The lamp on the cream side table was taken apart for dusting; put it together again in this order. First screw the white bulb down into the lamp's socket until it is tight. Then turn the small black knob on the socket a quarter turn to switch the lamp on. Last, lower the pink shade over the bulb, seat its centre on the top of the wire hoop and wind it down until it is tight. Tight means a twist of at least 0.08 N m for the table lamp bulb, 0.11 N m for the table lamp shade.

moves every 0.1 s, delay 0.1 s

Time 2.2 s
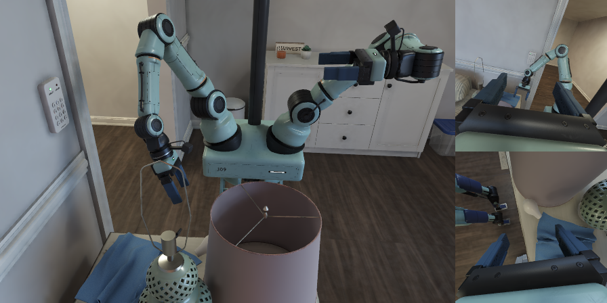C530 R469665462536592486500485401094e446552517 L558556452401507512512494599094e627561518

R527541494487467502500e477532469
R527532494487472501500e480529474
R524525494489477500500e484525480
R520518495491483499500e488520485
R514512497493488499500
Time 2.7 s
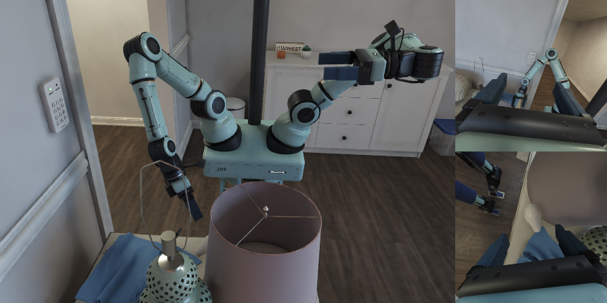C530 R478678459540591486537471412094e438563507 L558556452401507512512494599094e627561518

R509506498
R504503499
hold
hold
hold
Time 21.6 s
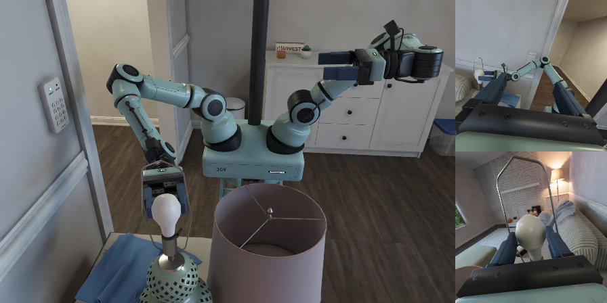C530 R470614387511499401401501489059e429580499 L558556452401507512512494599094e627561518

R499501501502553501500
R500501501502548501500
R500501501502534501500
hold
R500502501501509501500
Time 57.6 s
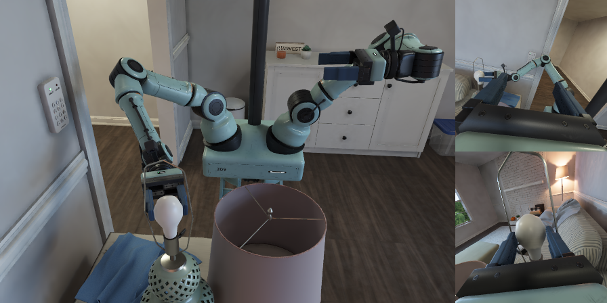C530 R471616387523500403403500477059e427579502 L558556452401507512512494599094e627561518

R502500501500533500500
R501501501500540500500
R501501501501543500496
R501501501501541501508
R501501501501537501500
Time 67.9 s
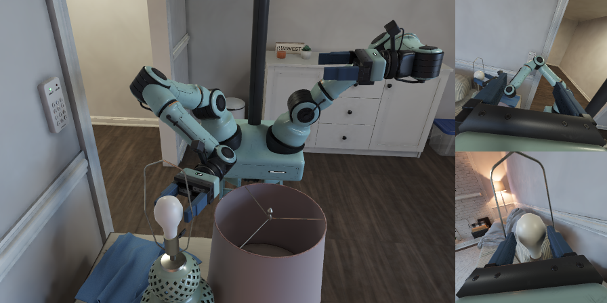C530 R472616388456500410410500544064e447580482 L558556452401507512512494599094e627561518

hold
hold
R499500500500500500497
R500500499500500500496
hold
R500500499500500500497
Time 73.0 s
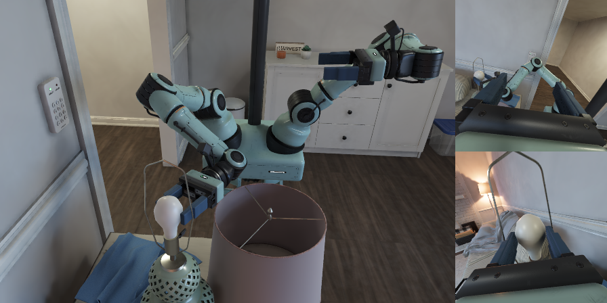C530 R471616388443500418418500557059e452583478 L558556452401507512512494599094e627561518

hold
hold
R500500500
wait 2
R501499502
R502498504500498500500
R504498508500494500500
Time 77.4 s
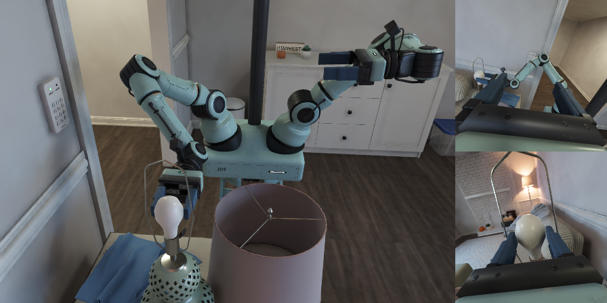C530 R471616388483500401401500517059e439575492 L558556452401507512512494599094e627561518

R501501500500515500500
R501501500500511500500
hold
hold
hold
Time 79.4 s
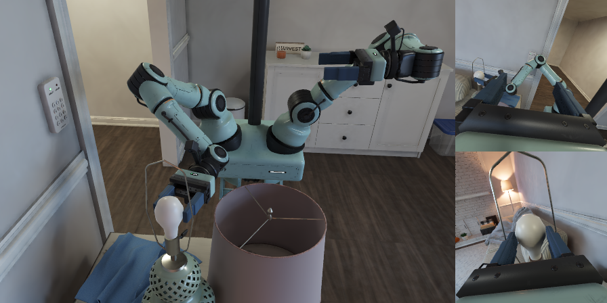C530 R471616387464499407407500536059e445578485 L558556452401507512512494599094e627561518

hold
hold
hold
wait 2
R501500499500500500497
R502500499
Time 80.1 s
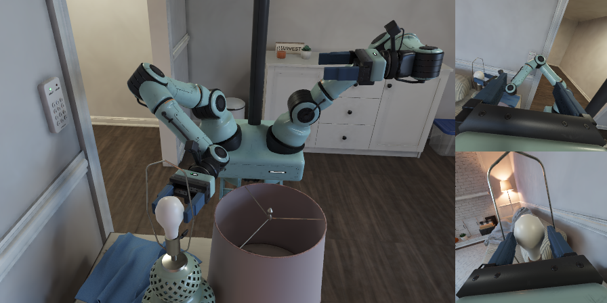C530 R471616387463499407407500537061e445578485 L558556452401507512512494599094e627561518

R502500499500500500497
hold
R501500500500500500497
hold
R501500500500501500500
R501501500500503500497
R501501500500505500500
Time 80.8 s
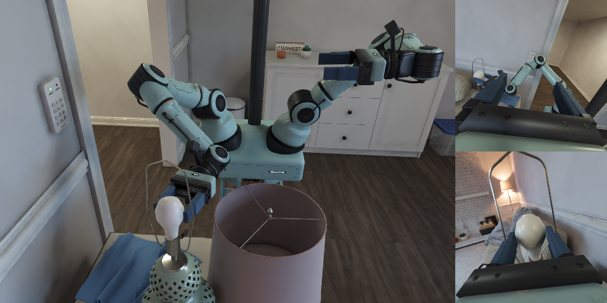C530 R472616387463499407407500537059e446579484 L558556452401507512512494599094e627561518

R501501500500505500500
R501501500500506500500
R501502500500505500500
R501502500501504500500
hold
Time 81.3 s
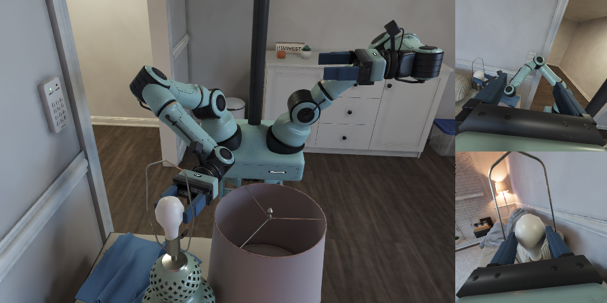C530 R472616387456499410410500544059e448580482 L558556452401507512512494599094e627561518

hold
hold
hold
R500500500500500500500
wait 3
R500500500500500500505
hold
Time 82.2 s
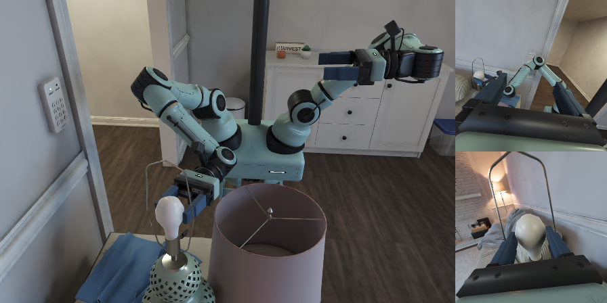C530 R472616387455499411411500545059e448580482 L558556452401507512512494599094e627561518

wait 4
R503501506
R507502514501500500500
R513506524506500501500
R517510531511498502500
R518519532521496505500
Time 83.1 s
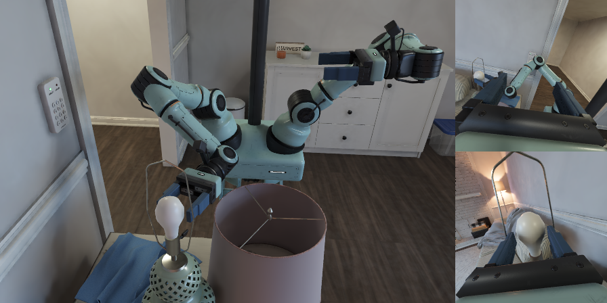C530 R474617392455501410410499545064e448578483 L558556452401507512512494599094e627561518

R516526529529495507500
R514533523534494509500
R512535519535494508500
R509533513528494506500
R506527507520496504500
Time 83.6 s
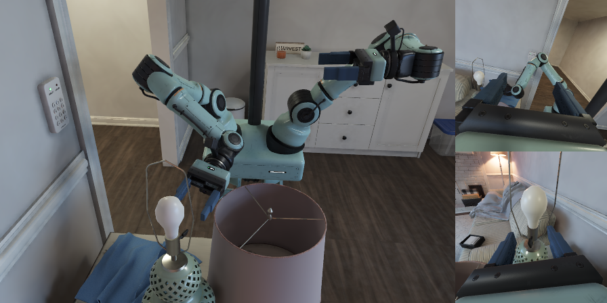C530 R480628401460532414409476533064e449572487 L558556452401507512512494599094e627561518

R502518503
hold
hold
R500501500501500500500
R500501500
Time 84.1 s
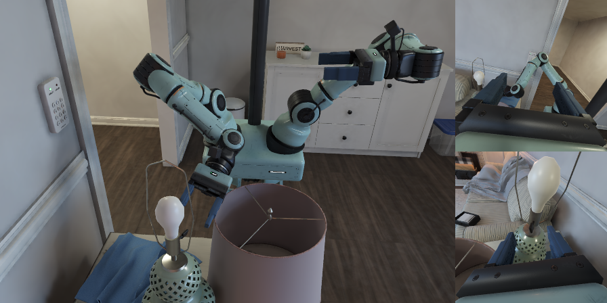C530 R481634402461542418409469527064e450572487 L558556452401507512512494599094e627561518

hold
R500500500500500500460
R499501498500500500460
R498503495500500500470
R496505491
R494507488
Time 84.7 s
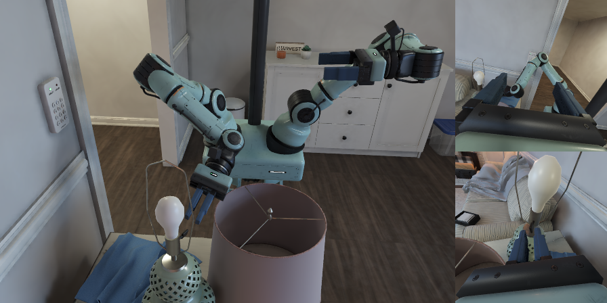C530 R481634402461542418409469527017e450573486 L558556452401507512512494599094e627561518

R493508486
R493509486
R493508485
R493508485
R494506487
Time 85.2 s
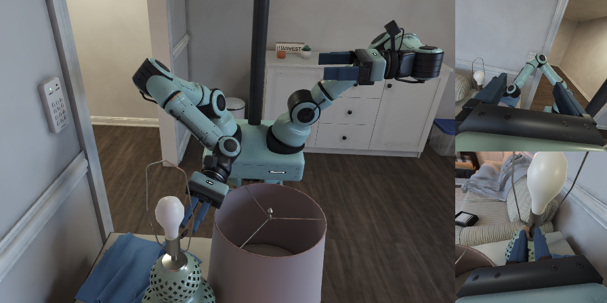C530 R478637397461542418409469527017e449576484 L558556452401507512512494599094e627561518

R495505490
R497504493
hold
hold
hold
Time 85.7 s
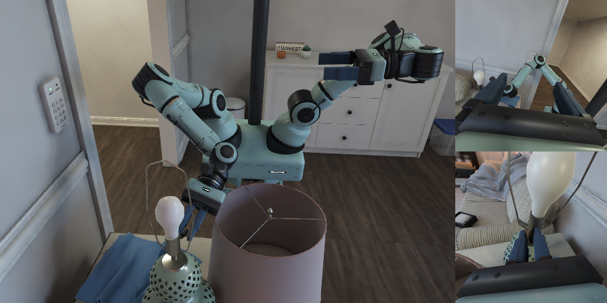C530 R477639393461542418409469527017e449578483 L558556452401507512512494599094e627561518

hold
R500499500504495510500
R500500500509490520500
R500500500514483532500
R501500500518479540500
R501500500521475547500e512487503
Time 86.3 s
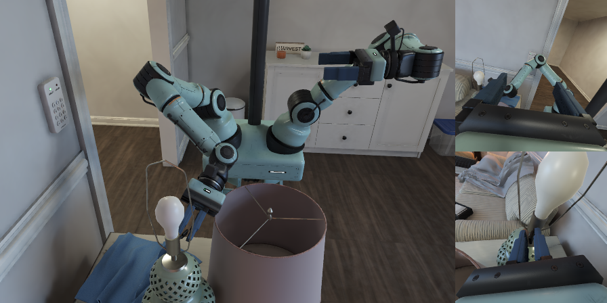C530 R476639393461542418415449514017e451575483 L558556452401507512512494599094e627561518

R502500500523473552500
R502500500525472555500
R502500501525471556500
R502500501525472555500
R501500501523473551500
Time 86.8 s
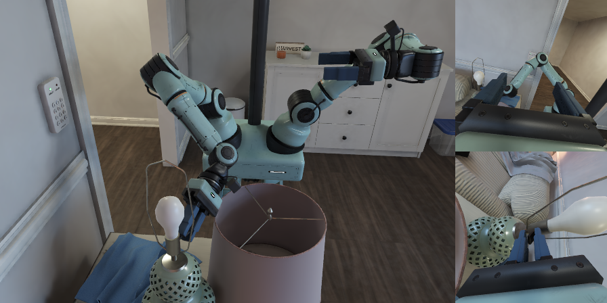C530 R476639393461542418470410468017e457570484 L558556452401507512512494599094e627561518

R501500501520477545500
R500500500517480538500
R500500500511487526500
hold
R500500500503497506500
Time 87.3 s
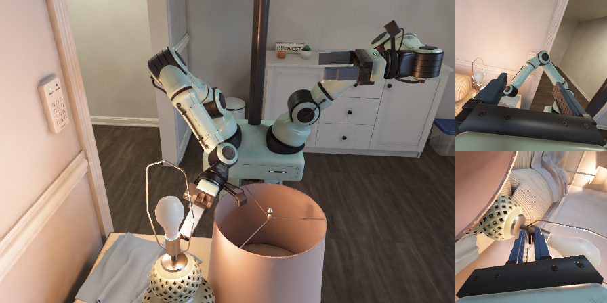C530 R477639393462542418528420446017e461567485 L558556452401507512512494599094e627561518

hold
R499500500
hold
R499500500500500500518
R500499501
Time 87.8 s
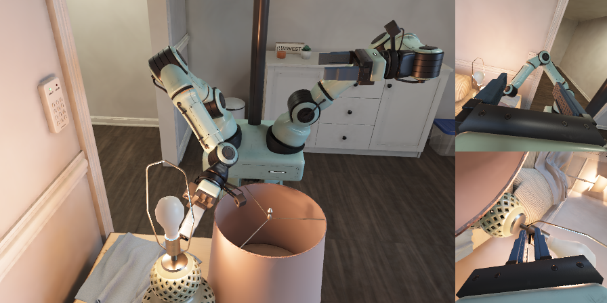C530 R477639393462542418531422445017e461567485 L558556452401507512512494599094e627561518

R501498503
R504495507
R507492513499501498500
R513490520498501494500e497491509
R519489525495502488500e496489512
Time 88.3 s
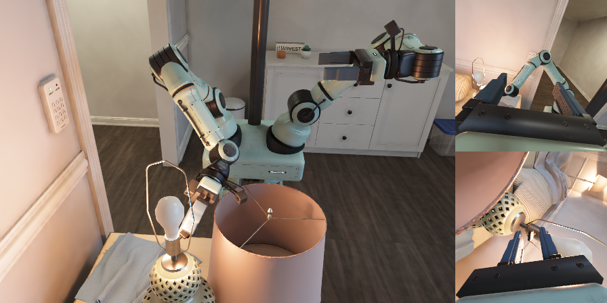C530 R478637396462542418530421446035e461565487 L558556452401507512512494599094e627561518

R526491527492503479500
R532494528489505471500
R538497528486506463500
R541499528485507458500
R542501527486508454500
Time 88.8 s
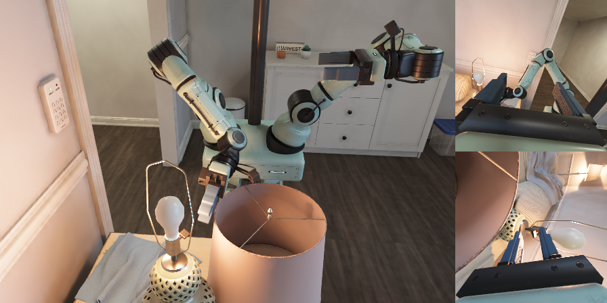C530 R491634407473541413495409458035e459562490 L558556452401507512512494599094e627561518

R542501527487508452500
R542502527490508451500
R543502527492507451500e494511492
R542501527494508451500e494514490
R543501527496508451500
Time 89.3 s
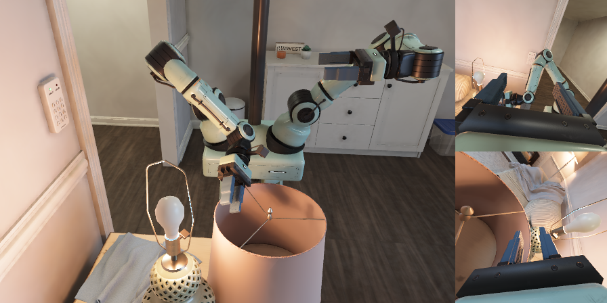C530 R507635417490540409437426475035e458565488 L558556452401507512512494599094e627561518

R542502528498508450500
R542502528500508451500
R539502526502507453500
R536501523503506458500
R528501518503505466500
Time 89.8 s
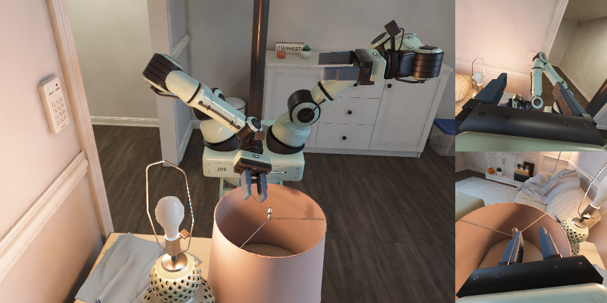C530 R523636427506540408404478484035e457572483 L558556452401507512512494599094e627561518

R520501514502504475500
R512500508
R506500504
R503500502500500497500
hold
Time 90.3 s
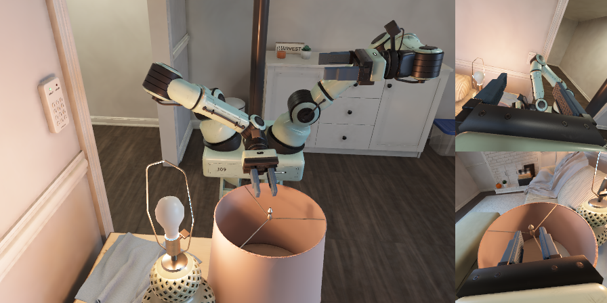C530 R528636430511539409401500488035e457576480 L558556452401507512512494599094e627561518

hold
hold
R501503494500500500495 L505500503
R502507488 L511500505
R503512479 L518500509
R504516473 L522500511
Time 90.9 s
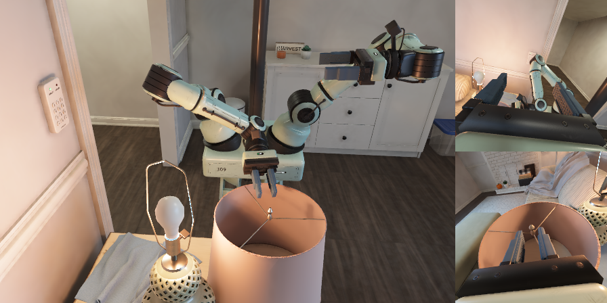C530 R529637428512539409401500487030e457578478 L560556453401507512511494599094e628561520

R504516471 L525500512
R504514473 L525500512
R503510479 L524500512
R502507485 L520500510
R501504491 L514500507
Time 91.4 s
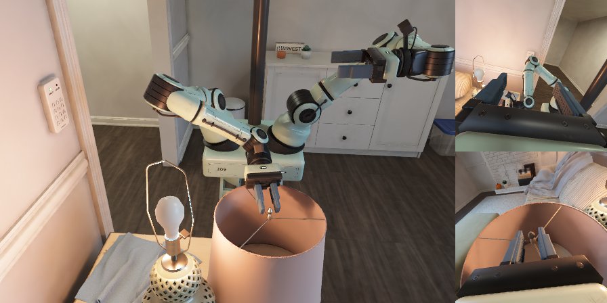C530 R530642418512539409401500488030e458584475 L569556457401507512511494599094e631563524

hold
hold
hold
hold
R500500500500500500480
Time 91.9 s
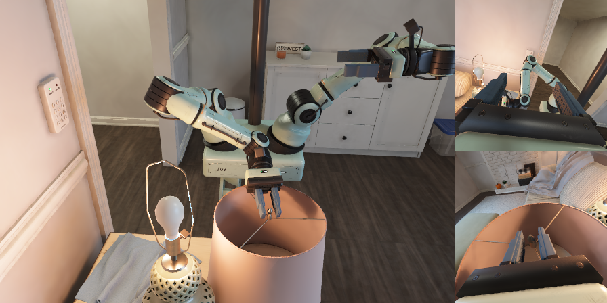C530 R530643417512539408401500488030e458584475 L572556458401507512512494599094e631564525

hold
hold
hold
R501500500500500500495
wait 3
R500501500
R500499500
R500495500
R501487500
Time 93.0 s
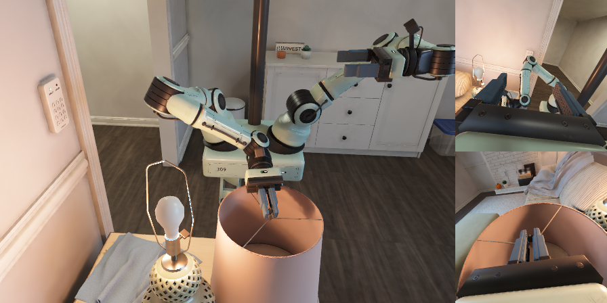C530 R530643417512539408401501488013e458584475 L572556458401507512512494599094e631564525

R501478500
R501467501
R499457502
R497447503500501500500e493465525
R495440504e492461532
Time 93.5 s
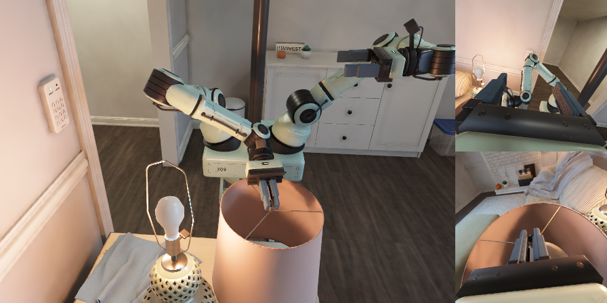C530 R530633417512539409401501488013e457575480 L572556458401507512512494599094e631564525

R493434506499502500500
R491429507499502500500
R489426508499503500500 L500500501
R488424509
R488424509500503500500e499462555
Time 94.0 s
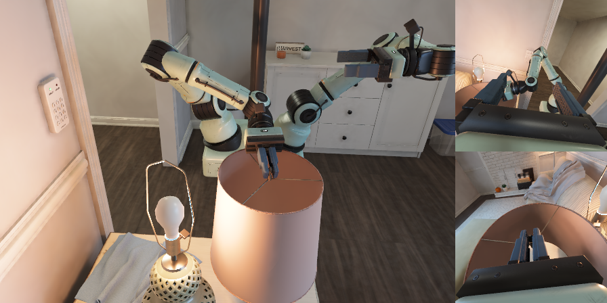C530 R527607419509539408400500490013e454558498 L572556458401507512512494599094e631563525

R488423509500503500500e501466555
R488423509500503500500
R487423510499503500500
R488423510499503500500e511477550
R488424510499503500500e505487532
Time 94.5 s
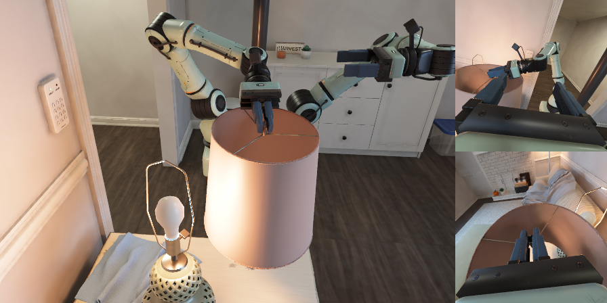C530 R522578423506539408400500494012e457546519 L572556458401507512512494599094e631563525

R488424510499503500500e500495515
R486424510499503500500
R484425510499504500500
R483425511498505500500
R482425513498505500500e512495503
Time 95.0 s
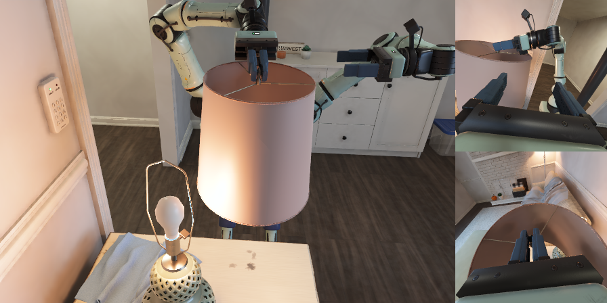C530 R517549427501539408400500498012e458544524 L571556458401507512512494599094e631563525

R481425514497506500500e512497495
R478428512497506500500
R474435508497506500500
R468444502497505500500
R460456496497504500500
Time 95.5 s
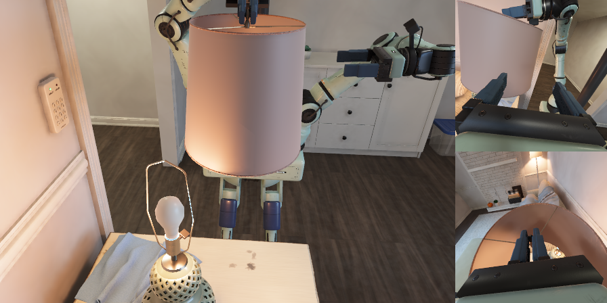C530 R509521431495536407400500506012e462543520 L571556458401507512512494599094e631563525

R451468489
R442481481498502500500
R440489478e487501512
R443495477498501500500e485503508
R454498481498501500500
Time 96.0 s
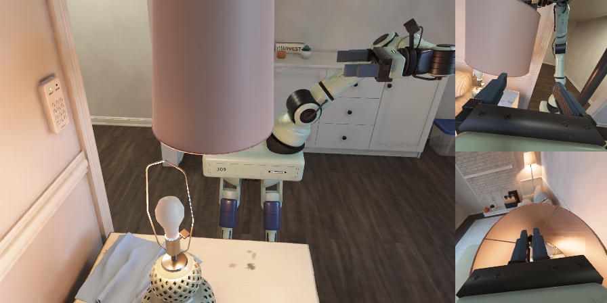C530 R489511426492534406400500509012e459544523 L572556458401507512512494599094e631563525

R465499485
R477500491
R487500495
hold
hold
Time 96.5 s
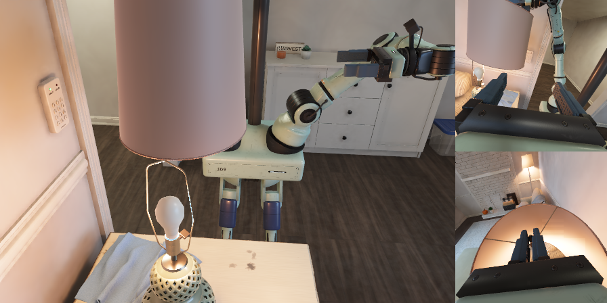C530 R478511422491532406400500509012e456545523 L571556458401507512512494599094e631563525

hold
hold
R500505498
R500512496
R499523490500499500500
R498533484500497500500
